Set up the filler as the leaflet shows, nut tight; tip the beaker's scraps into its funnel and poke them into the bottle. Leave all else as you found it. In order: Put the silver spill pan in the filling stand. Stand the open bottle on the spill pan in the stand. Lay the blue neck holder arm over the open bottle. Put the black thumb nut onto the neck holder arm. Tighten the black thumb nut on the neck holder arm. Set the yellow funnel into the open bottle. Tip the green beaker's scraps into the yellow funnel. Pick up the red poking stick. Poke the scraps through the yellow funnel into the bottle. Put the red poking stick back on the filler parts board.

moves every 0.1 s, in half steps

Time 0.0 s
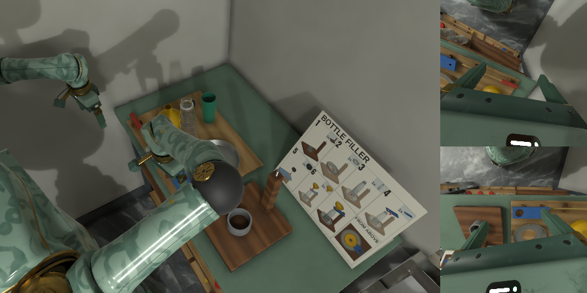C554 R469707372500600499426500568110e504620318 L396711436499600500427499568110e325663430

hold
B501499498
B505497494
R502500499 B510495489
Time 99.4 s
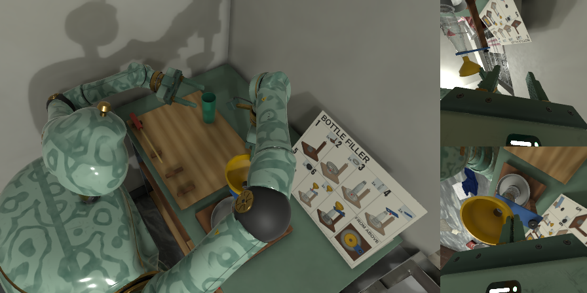C554 R528675371494598483530518594004e523621308 L489687440593509465536460585056e372703439

R497508503
R500510500
R499510498
R499510498
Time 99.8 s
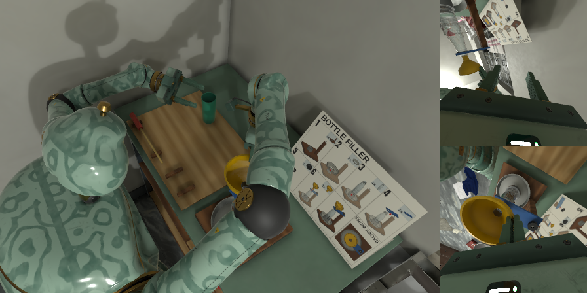C554 R528678371494598483530518594004e523621309 L489687440593509465536461585056e372703439

R499510498
R499510498
R499510498
R500510500
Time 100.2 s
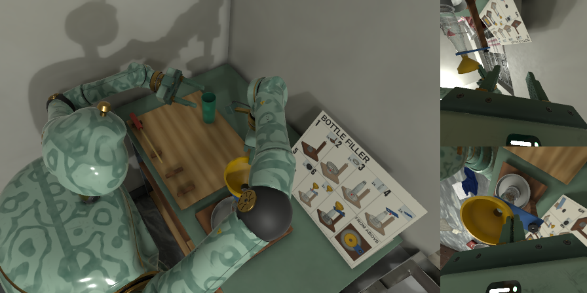C554 R528680371494598483530518594004e524622309 L489687440593509465536461585056e372703439

R498510501
R497510499
R499508498
R500506500
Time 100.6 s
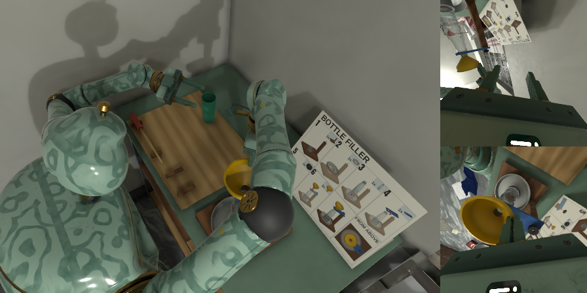C554 R528682371494598483530518594004e525623309 L489687440593509465536461585056e372703439

R500504500
R499504498
R499504498
R500504500
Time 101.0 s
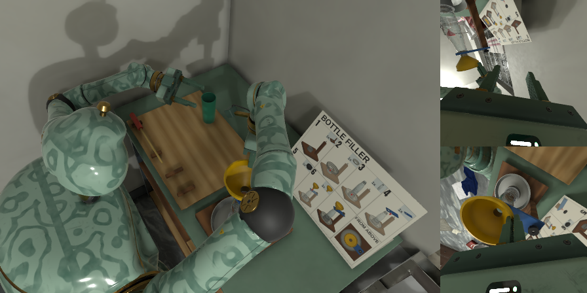C554 R528683371494598482530519594004e525624309 L489687440593509465535460585056e372703439

R500498500
hold
hold
hold
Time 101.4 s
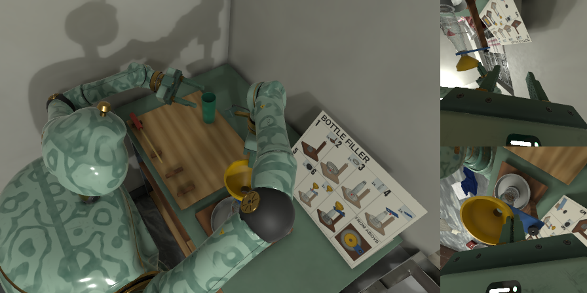C554 R528683371494598483530518594004e525624309 L489687440593509465536461585056e372703439

hold
hold
R500500500500500500516 L499498498500500500532
hold
hold
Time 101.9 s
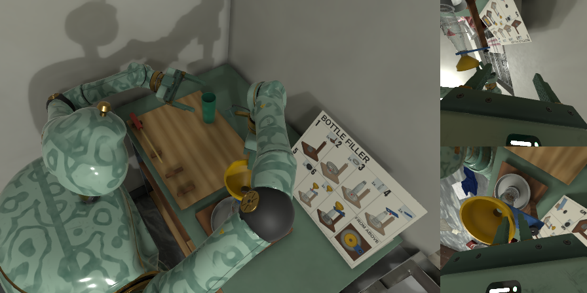C554 R528683371494598482530519594020e525624309 L489687440593509465535461585088e371703439

L500500500
R498492501 L496510506499498503500
R499478503 L490526514495496508500
R502458499503500503500 L484550530491492516500
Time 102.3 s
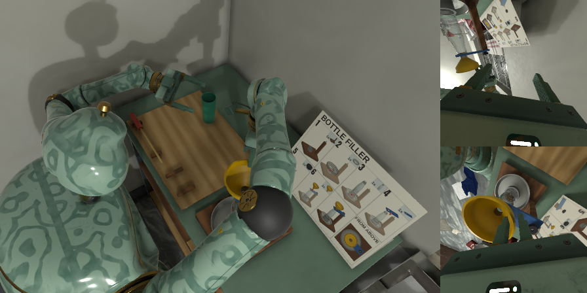C554 R528680372494598483530518594020e524623309 L488691442594512467535464586088e370703439

R507438489507498506500 L475572548485488523500
R515424471512498510500 L472584566484486525500
R522416451519498516500 L469588580483484528500e487486499
R530418433524498523500 L467590587483482528500e493482505
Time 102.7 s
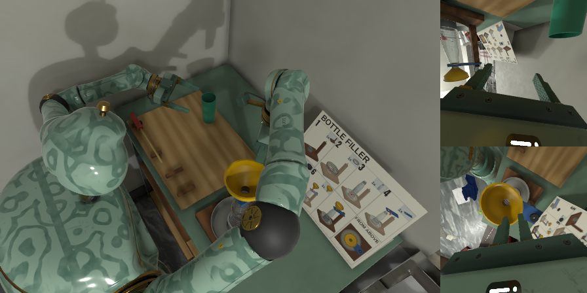C554 R532664365485599494527510596020e525618300 L482708457593526474531482593088e367702437

R533424419529496525500 L468588591484480525500e501486508
R534432414532496528500 L477586590485480523500e513494512
R531438420535496531500 L487582584486480520500
R529448435530496527500 L497568570489482517500
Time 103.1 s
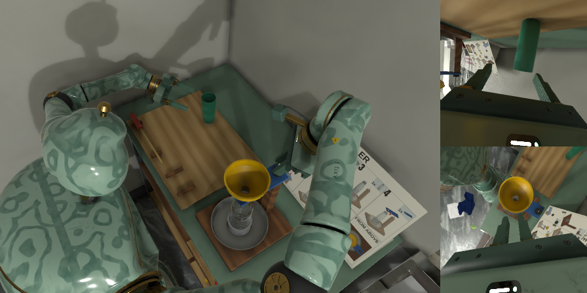C554 R539650348465592517524491597020e532620277 L478726475591538484519496598088e370701439

R520464458522496519500 L503548548494486513500
R509478479514498514500 L504528528497492508500
R505490490507500508500 L502514512
R502496495 L501506504501498502500
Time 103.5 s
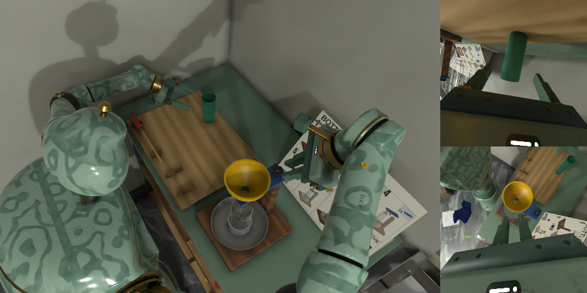C554 R541646344457587525524484596020e534623270 L478732481590541487515500599088e374703441

hold
hold
hold
L506502500500500500484
L515504499
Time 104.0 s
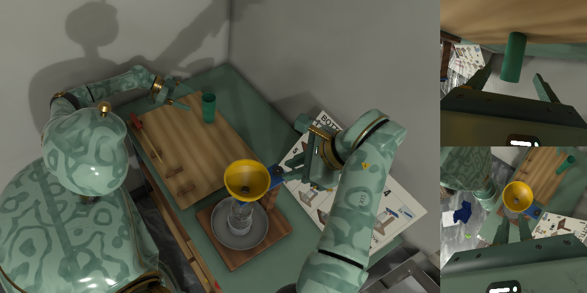C554 R541646344457587525524485596020e534623270 L479732481590542487514499599080e374703441

L525510497
L531514497
L536516495
L538516494
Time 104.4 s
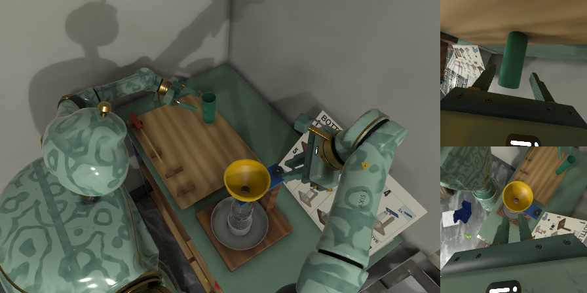C554 R541646344457587525524485596020e534623270 L485735480590542487514500599072e380707441

L540516493
L540516493
L536516495
L532516494
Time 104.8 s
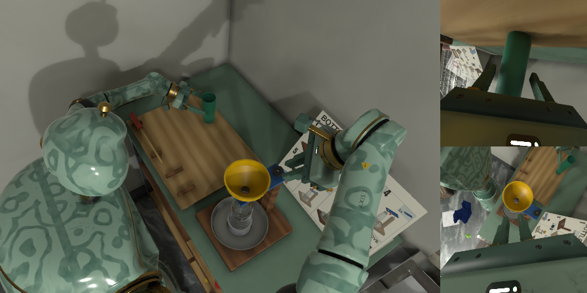C554 R541646344457587525524485596020e534623270 L494739479590542487514500599072e387711441

L526512494
L518506497
L508502499
L502500499
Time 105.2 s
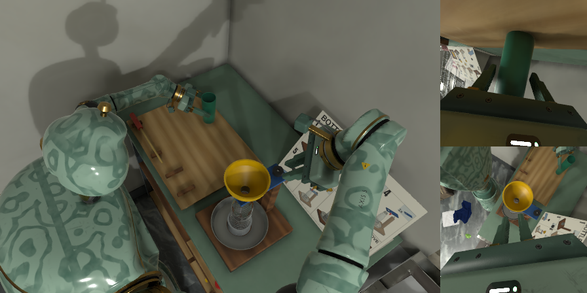C554 R541646344457587525524485596020e534623270 L498741479590542488514500599072e391713441

hold
hold
L500498500500500500492
hold
hold
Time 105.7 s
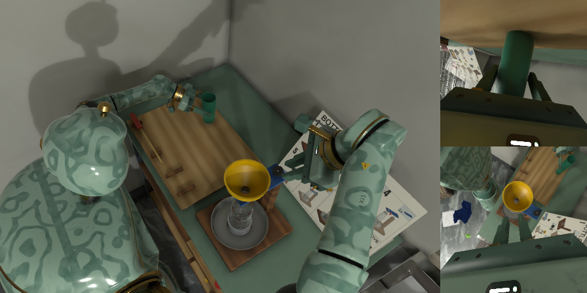C554 R541646344457587525524485596020e534623270 L498741479590542488514500599064e391713441

L499500498500500500492
hold
L499500498500500500492
hold
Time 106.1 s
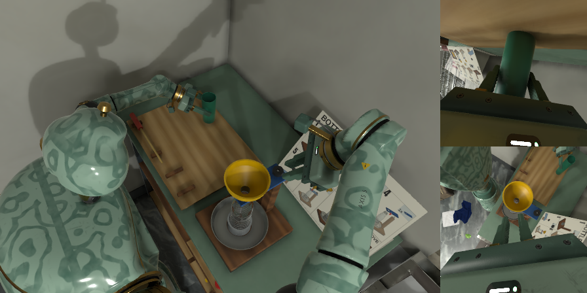C554 R541646344457587525524485596020e534623270 L498741478590542488514500599056e391713441

hold
L500494500
L500482500
L500460496
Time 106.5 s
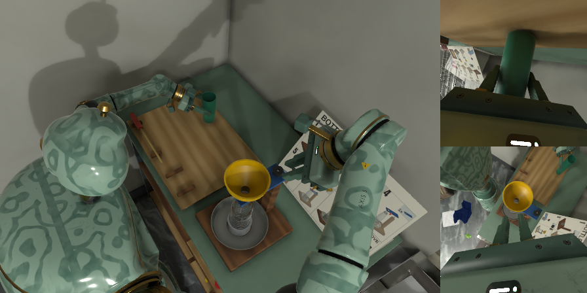C554 R541646344457587525524485596020e534623270 L498740478590542488514500599056e391713441

L504436488e485462516
L509418473498500501500
L511406455497500503500
L508404437496500506500
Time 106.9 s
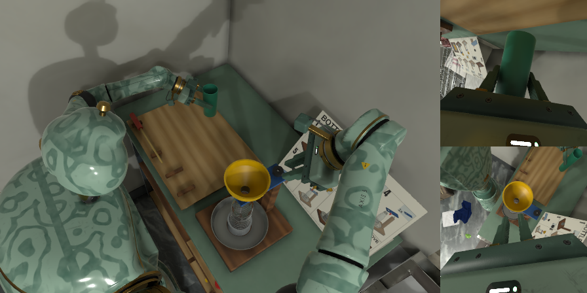C554 R541646344457587525524485596020e534623269 L500724473589543488513501599056e387703445

L505406423494502507500
L503414411492502507500
L501420401493502509500
L497426396492500512500
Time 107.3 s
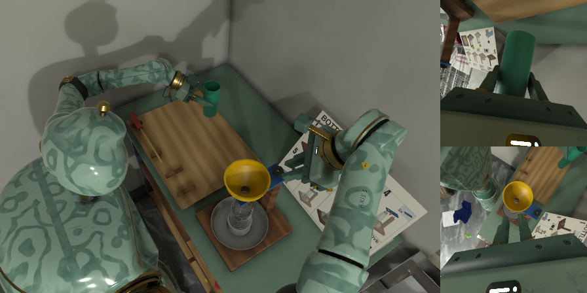C554 R541646344457587525524485596020e534623269 L501706455586548486512506599056e383691449

L496432394490500512500
L496436393490502512500
L496438388488502513500
L497442386487500516500
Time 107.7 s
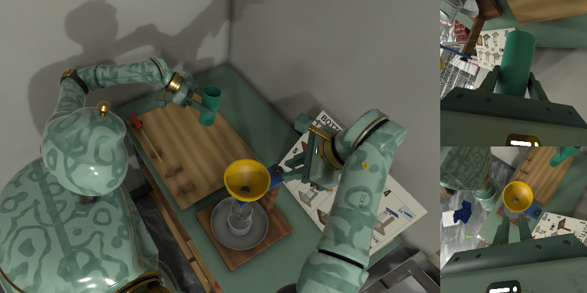C554 R541646344457587525524485596020e534623270 L500694436582554484511513599056e387686451

L496446384485500516500
L496450384485502516500
L498452381483502517500
L499454379481500518500
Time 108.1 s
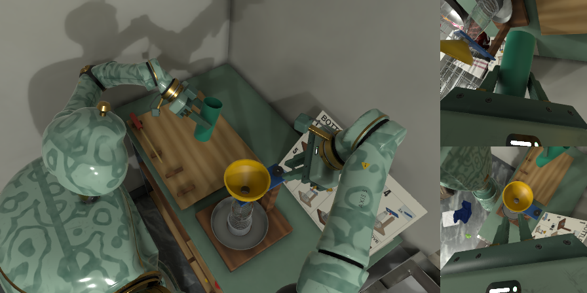C554 R541646344457587525524485596020e534623270 L499684412576561478508525597056e404683454

L501456378479500519500
L503460379477500519500
L507464378477500519500
L511466376475500518500
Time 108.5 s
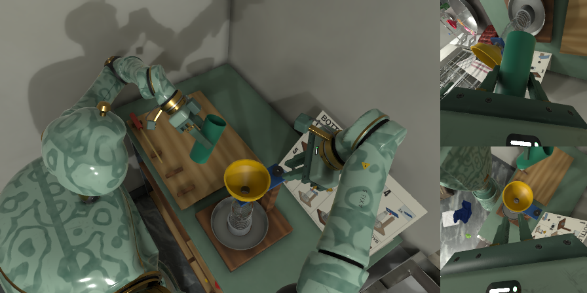C554 R541646344457587525524485596020e534623270 L500674383566568468502541591056e427672452

L517470376470500518500
L521474376468498518500e601468451
L525480375468498517500e598482443
L528488382467500515500e587498441
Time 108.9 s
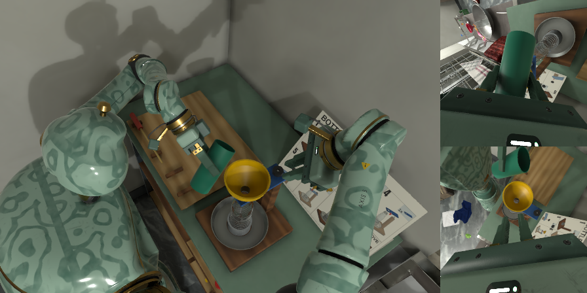C554 R541646344457587525524485596020e534623270 L504669360559568457495557582056e449663442

L529498395466500513500e572518447
L525506420472498511500e555530458
L517508449479498508500e534530472
L510506475488500502500e515522488
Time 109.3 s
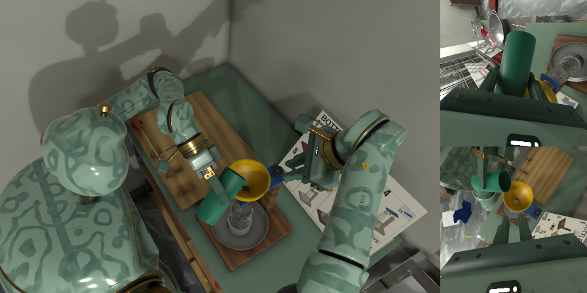C554 R542646344457587525524485596020e534623270 L510670339553563443487572568056e461667432

L505504490494500500500
hold
L499500498498500501500
hold
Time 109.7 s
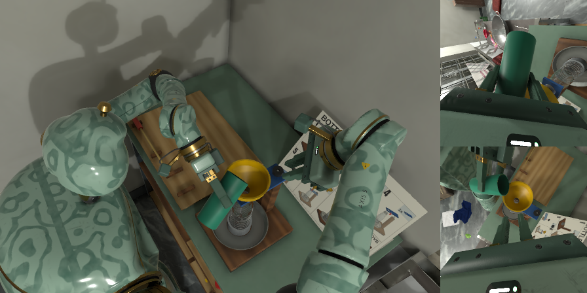C554 R541646344457587525524485596020e534623270 L511671338552562441487574566056e462668432

hold
hold
L497498499496500501500
L493496498491502505500
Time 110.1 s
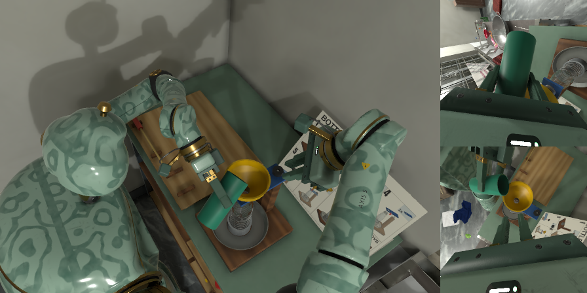C554 R541646344457587525524485596020e534623270 L511671338552561441487574565056e461669432

L494496500485502512500
L496494501479502517500
L499494503476500520500
L499494503476500520500
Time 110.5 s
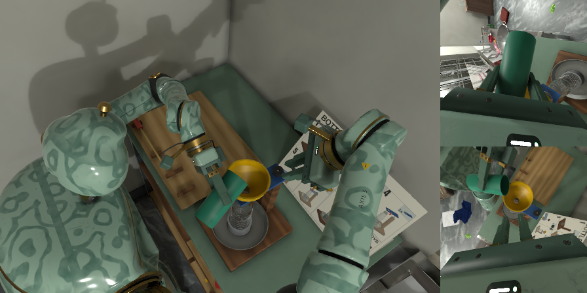C554 R541646344457587525524485596020e534623270 L510670338545558432479581555056e460673433

L501494504476500520500
L504494505474500521500
L505492507474500521500
L505492507474500521500
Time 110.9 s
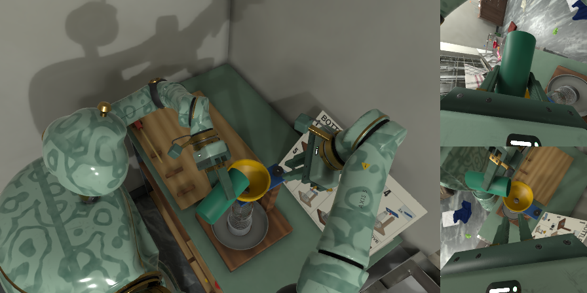C554 R541646344457587525524485596020e534623270 L510669339537551423467585541056e458679434

L505490507476500522500
L504490505476500522500
L507488506474500521500
L507486508474500521500e497534493
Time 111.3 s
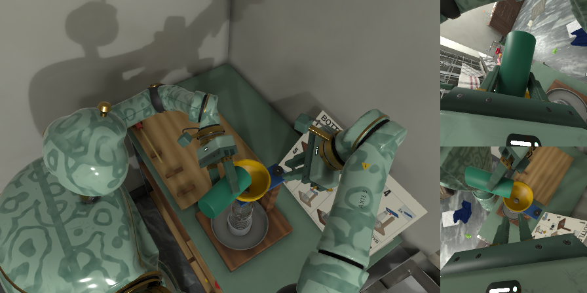C554 R541646344457587525524485596020e534623270 L512667341529540413452585523056e457685434

L505488509474500521500
L505488509476500520500
L507490508476500520500
L508488510474500521500
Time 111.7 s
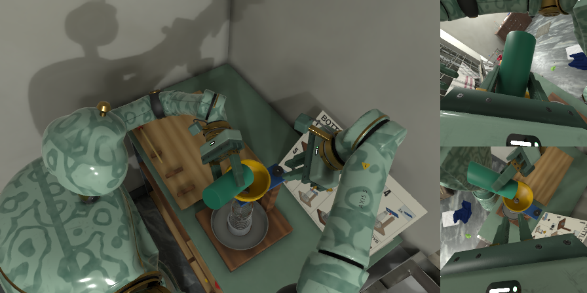C554 R541646344457587525524485596020e534623269 L513664343524527407439579507056e456691433

L508488510474500521500
R497498499 L509490512476500520500
L511490511476500520500
L511488511474500523500
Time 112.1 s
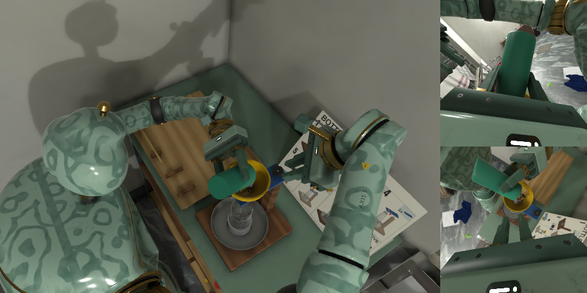C554 R541646344457587525524485596020e534623269 L515662345521512403428569493056e455697432

L509488512474500523500
L509492514474500521500
L511492513476500520500
L511494511479500517500
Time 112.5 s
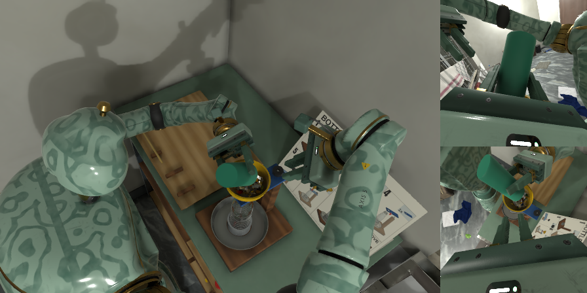C554 R541646344457587525524485596020e534623269 L518660348520497402418554482056e454702430

L507496508483500513500
L504496505488500509500
L501498504493500505500
L501498502497500503500
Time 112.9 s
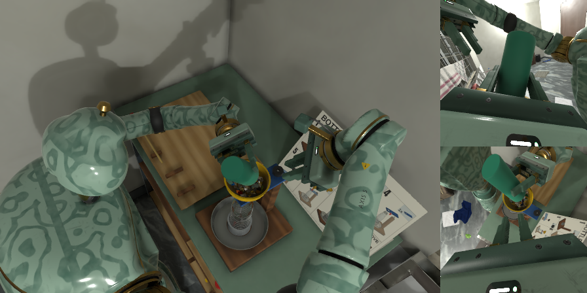C554 R541646344457587525524485596020e534623269 L519660350520490403414546477056e453705429

hold
hold
hold
L493498494508500493500
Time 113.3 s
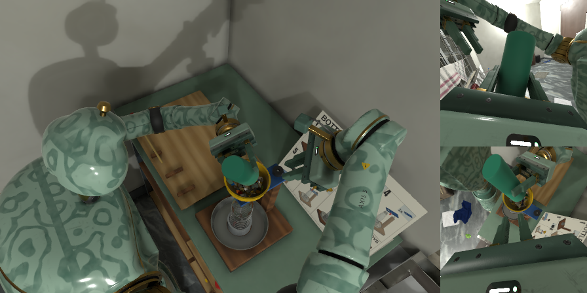C554 R541646344457587525524485596020e534623269 L519660350520489403414546477056e453705429

L489498489518500485500
L485498482529500476500
L481500477537500469500
L478500476544500464500
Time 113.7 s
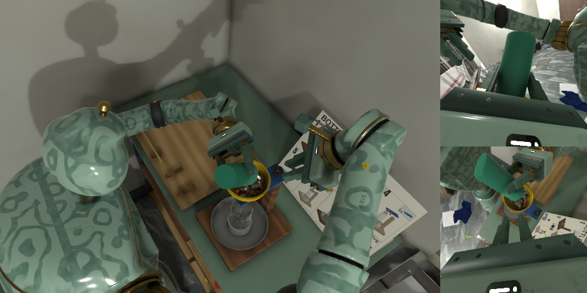C554 R541646344457587525524485596020e534623269 L517659347520502402421559485056e455698431

L479502478547500461500
L481500488550500462500
L482500505551502466500
L486502537553506471500e496432519
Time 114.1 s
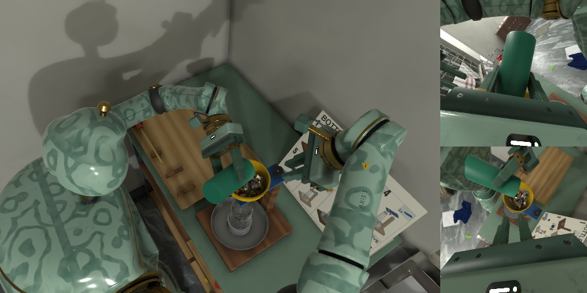C554 R541646343457587525524485596020e534623269 L513660344524530408441580510056e457684435

L488504571553508476500
L492508604554508479500
L494510626555508481500
L494514635553510482500
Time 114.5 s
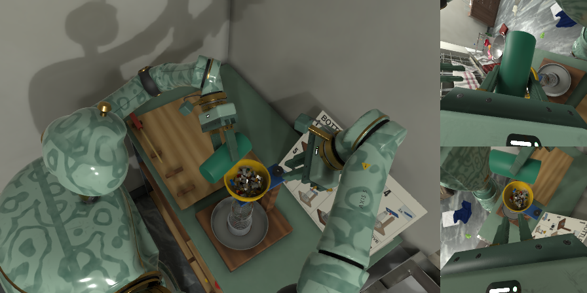C554 R541646344457587525524485596020e534623269 L511662364528562426458577548056e450671441

L494518637550510481500
L494522637547508478500
L494524637546508476500e450502526
L495524634542506475500
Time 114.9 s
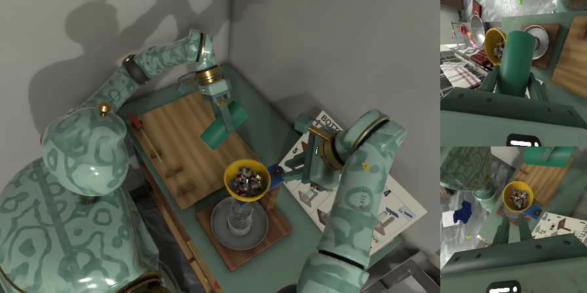C554 R541646344457587525524485596020e534623269 L510666393536578449474561575056e439667447

L495526634539506474500
L495530633536506471500
L496536630534506470500
L495540628531506469500e445564512
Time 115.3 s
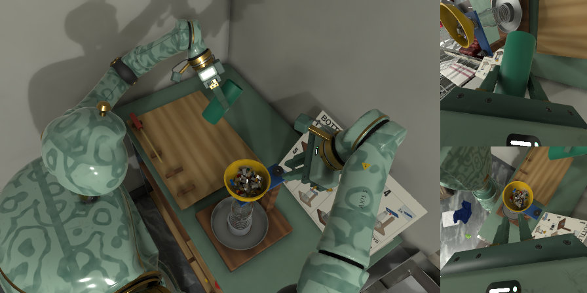C554 R541646344457587525524485596020e534623269 L509672421550580468489543590056e427674452

L494544626527506470500e449572507
L493554622525504471500e447576501
L493560616524504472500e447576495
L490570609521504471500e448580486
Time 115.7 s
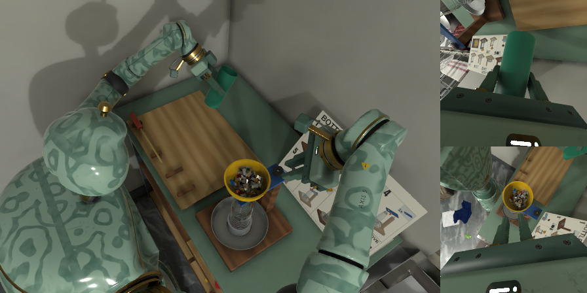C554 R541646344457587525524485596020e534623269 L508682447565573480501526597056e417689452

L487578601519504471500e449584479
L485590591517504472500
L484598581515504473500
L481606569513502473500
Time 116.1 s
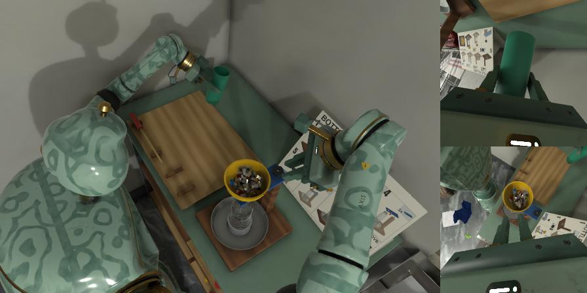C554 R541646344457587525524485596020e534623269 L505700466578560485509513599056e407706447

L479610557512502474500e474584448
L477616547510502477500e482582442
L476618537509502479500e489572442
L478608526507500485500
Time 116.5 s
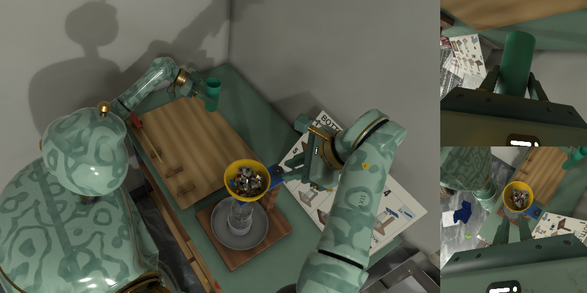C554 R541646344457587525524485596020e534623269 L501720476586549487513504599056e403722436

L482592513504500488500
L489564506503500492500
L494538502
L498518501
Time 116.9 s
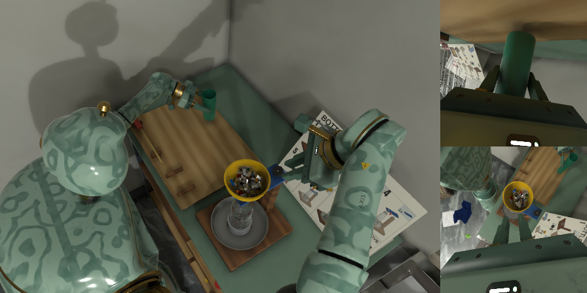C554 R541646344457587525524485596020e534623269 L498738479590542487514499599056e403728430

L497508499
hold
hold
L500498500
hold
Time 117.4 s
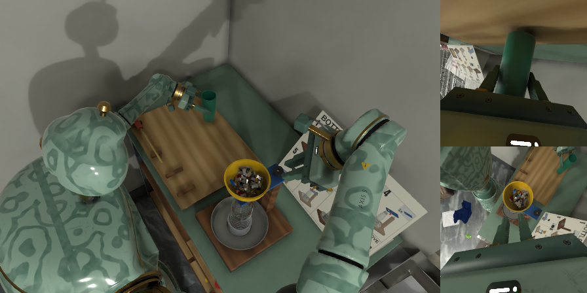C554 R541646344457587525524485596020e534623269 L498739479590542488514500599056e403729430

hold
L499502498
L499508498
L500510500
L500508500
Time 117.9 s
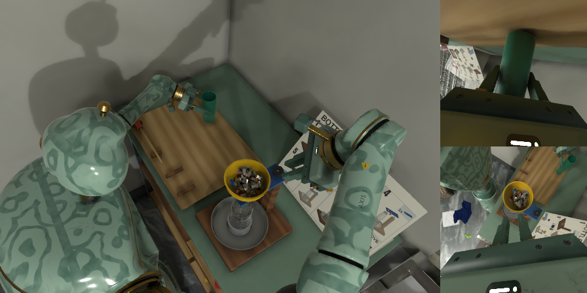C554 R541646344457587525524485596020e534623269 L498740479590542487514500599056e404729429

L500504500
L497504499
L499504498
L499504498
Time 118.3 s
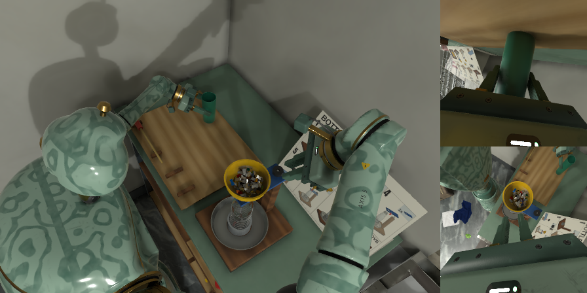C554 R541646344457587525524485596020e534623269 L498741479590542488514499599056e404729429

L500498500
hold
hold
hold
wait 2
